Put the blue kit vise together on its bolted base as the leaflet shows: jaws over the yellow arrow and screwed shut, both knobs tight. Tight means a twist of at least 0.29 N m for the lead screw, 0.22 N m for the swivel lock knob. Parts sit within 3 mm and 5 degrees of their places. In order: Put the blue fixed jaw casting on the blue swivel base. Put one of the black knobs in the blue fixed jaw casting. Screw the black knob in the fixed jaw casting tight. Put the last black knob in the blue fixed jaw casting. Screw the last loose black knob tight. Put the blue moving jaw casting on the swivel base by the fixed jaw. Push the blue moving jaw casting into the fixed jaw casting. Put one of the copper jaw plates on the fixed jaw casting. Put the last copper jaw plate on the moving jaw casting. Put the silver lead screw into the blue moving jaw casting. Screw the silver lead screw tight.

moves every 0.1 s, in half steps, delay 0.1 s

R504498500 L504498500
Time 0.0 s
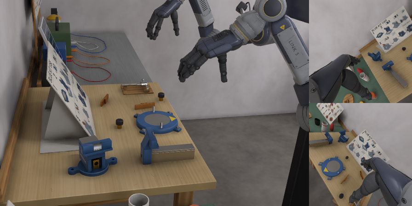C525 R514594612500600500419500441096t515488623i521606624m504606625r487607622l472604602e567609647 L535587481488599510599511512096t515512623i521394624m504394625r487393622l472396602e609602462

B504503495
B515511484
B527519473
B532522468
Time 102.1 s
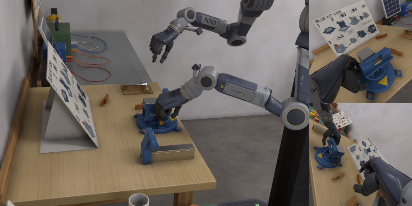C525 R509625628469594486443470424026t515518624i515575626m506544574r490540566l478539560e602610689 L515657561491595531600509502025t515483624i517430624m506456574r490460566l478461559e618632522

L510500448i498494501
L526498478
L532498508
L524500524
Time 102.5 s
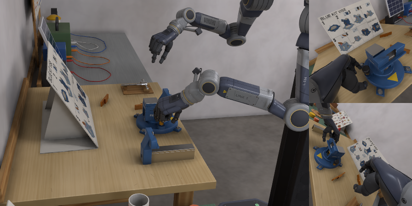C525 R508626627469594486443470424026t515518624i515575626m506544574r490540566l478539560e602610689 L516657553491594532600509502027t515482624i515424626m506456574r490460566l478461559e621632522

L516500528
L516500534
L518500542i503508499
L506500544i504514499
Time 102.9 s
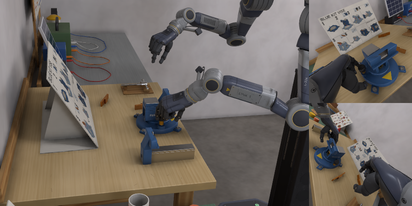C525 R508626627470594486443470423026t515518624i515575626m506544574r490540566l478539560e602610689 L519657557490595531600509503034t515482624i512411625m506456574r490460566l478461559e623633524

L490500536i505520500
L472498500i503519499
L462498462i500503500
L482500446i499496500
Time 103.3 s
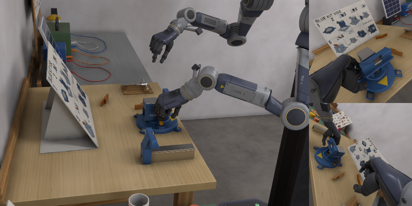C525 R509625628469594486443470424026t515518624i515575626m506544574r490540566l478539560e602610689 L515657561491595531600509502025t515483624i517430624m506456574r490460566l478461559e618632522

L510500448i498494501
L528498478
L532498510
L524500524
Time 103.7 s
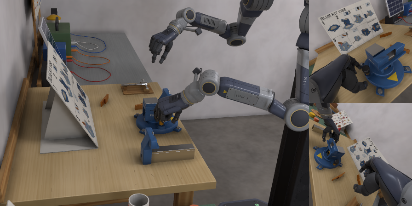C525 R508626627469594486443470424026t515518624i515575626m506544574r490540566l478539560e602610689 L517657553491594532600509502028t515482624i515424625m506456574r490460566l478461559e621632522

L514500528
L516500536i502504500
L518500542i503508500
L506500542i504514500
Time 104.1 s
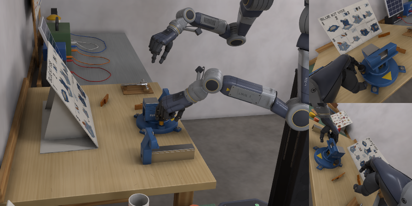C525 R508626627470594486443470423026t515518624i515575626m506544574r490540566l478539560e602610689 L519657557490595531600509503034t515482624i512411625m506456574r490460566l478461559e623633524

L490500534i505520500
L472498498i503519499
L462498468i500503499e460490468
L472500470i499496500
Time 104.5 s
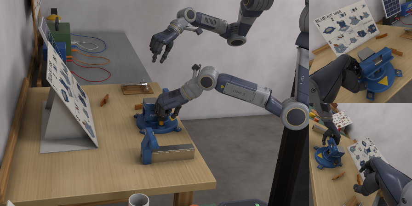C525 R509625628469594486443470424026t515518624i515575626m506544574r490540566l478539560e602610689 L515657561491595531600509502025t515483624i517430625m506456574r490460566l478461559e618632522

Li498494501
L502498498i499496501
hold
L506498496
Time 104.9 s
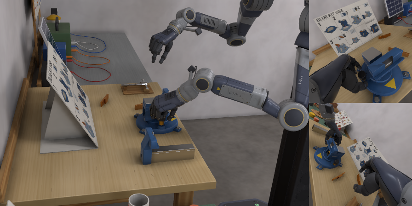C525 R508626627469594486443470424026t515518624i515575626m506544574r490540566l478539560e602610689 L512657558491594532600509502027t515482624i515424626m506456574r490460566l478461559e615631519

L510498474
L516498456
L522498476
L528498506
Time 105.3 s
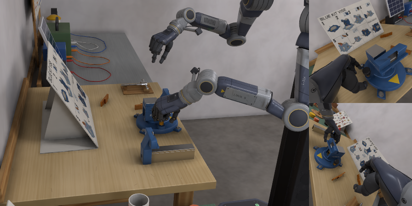C525 R508626627469594486443470424026t515518624i515575626m506544574r490540566l478539560e602610689 L515657552491594532600509502027t515482624i515424626m506456574r490460566l478461559e619632520

L524498522
L516498528
L516500534
L516500540i503506500
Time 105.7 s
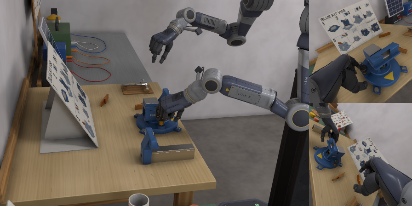C525 R508626627469594486443470423026t515518624i515575626m506544574r490540566l478539560e602610689 L518657555490595531600509503031t515482624i513417625m506456574r490460566l478461559e622632523

L504500542i503512500
L488498534i504517500
L472498498i503517499
L464500464i501504499
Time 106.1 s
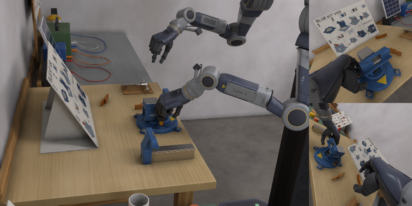C525 R509626628469594486443470424026t515518624i515575626m506544574r490540566l478539560e602610689 L516657562491595531600509502027t515483624i516426625m506456574r490460566l478461559e620632522

L482500446i499497500
L510500448
L528498478i499496501
L530498510
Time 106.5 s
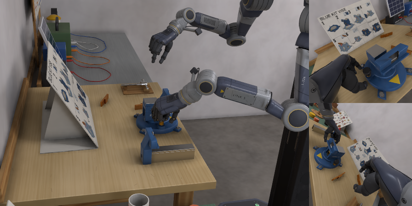C525 R508626627469594486443470423026t515518624i515575626m506544574r490540566l478539560e602610689 L514657552491594532600509502027t515482624i515425625m506456574r490460566l478461559e618632520

L522498524i500499500
L516500526
L516500532
L516500540i503506500
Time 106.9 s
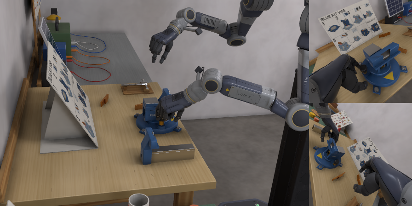C525 R508626627469594486443470423026t515518624i515575626m506544574r490540566l478539560e602610689 L518657555490595531600509503031t515482624i513417625m506456574r490460566l478461559e623632523

L504500544i503511500
L488498536i504517500
L472498500i503517499
L464500462i501504500
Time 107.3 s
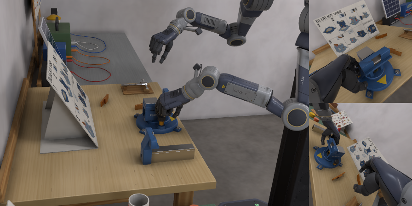C525 R509626628469594486443470424026t515518624i515575626m506544574r490540566l478539560e602610689 L516657562491595531600509502027t515483624i516426625m506456574r490460566l478461559e620632522

L484500444i499497500
L510500448i499495501
L526498478
L530498510
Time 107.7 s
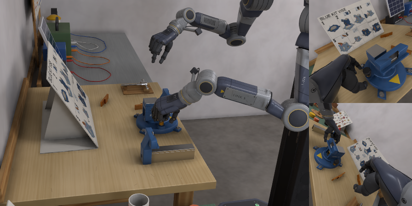C525 R508626627469594486443470423026t515518624i515575626m506544574r490540566l478539560e602610689 L514657552491594532600509502027t515482624i515425625m506456574r490460566l478461559e618632520

L524498524
L516500526
L516500532
L516500540
